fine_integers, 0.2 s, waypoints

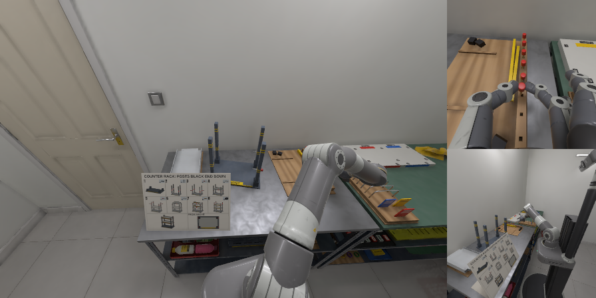R 532 -651 112, 78 -12 -62, -16 -99 0, 9, tips 0 -17 175, 30 94 176, 0 15 178, -30 100 175. Base. Camera 24 135 806, 75 -17 -64, -22 -97 0
53229,-65080,11210,27535,-2147,13416,877,0,-1683,17511,3034,9426,17587,0,1524,17753,-3034,9954,17487,0,0,0

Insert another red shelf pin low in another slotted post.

53842,-62463,14994,27417,-1598,13440,0,0,265,16610,3034,9436,17579,0,-1658,16071,-3034,9926,17503,1,1,-1
